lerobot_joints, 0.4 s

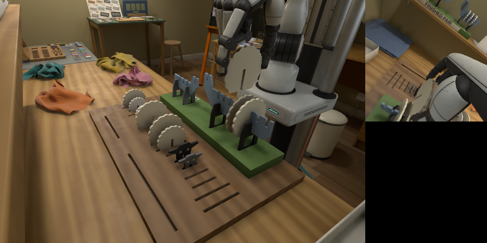R joints -31 -6 106 -37 54 28, 553 251 266, 2 4 -100, 100 1 2, 68, tips 22 6 177, 21 127 178, 9 64 89, -15 61 79, -31 59 73. Torso joints 417. Camera 912 583 405, -45 -72 -52, -86 52 3
{"j1.pos": -31.3, "j2.pos": -5.6, "j3.pos": 106.4, "j4.pos": -37.4, "j5.pos": 54.5, "j6.pos": 28.2, "grip.pos": 50, "thumb_x.pos": 21.6, "thumb_y.pos": 5.6, "thumb_z.pos": 177.0, "index_x.pos": 21.3, "index_y.pos": 126.5, "index_z.pos": 178.2, "middle_x.pos": 8.8, "middle_y.pos": 64.2, "middle_z.pos": 89.2, "ring_x.pos": -14.7, "ring_y.pos": 60.9, "ring_z.pos": 79.2, "little_x.pos": -31.3, "little_y.pos": 59.5, "little_z.pos": 72.5, "t1.pos": 416.9}

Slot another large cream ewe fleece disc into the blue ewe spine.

{"j1.pos": -29.7, "j2.pos": -11.7, "j3.pos": 117.0, "j4.pos": -36.4, "j5.pos": 49.9, "j6.pos": 29.5, "grip.pos": 39, "thumb_x.pos": 22.3, "thumb_y.pos": 24.2, "thumb_z.pos": 177.6, "index_x.pos": 22.4, "index_y.pos": 106.8, "index_z.pos": 178.1, "middle_x.pos": 8.8, "middle_y.pos": 64.2, "middle_z.pos": 89.1, "ring_x.pos": -15.1, "ring_y.pos": 61.5, "ring_z.pos": 78.8, "little_x.pos": -30.7, "little_y.pos": 59.4, "little_z.pos": 72.6, "t1.pos": 416.8}
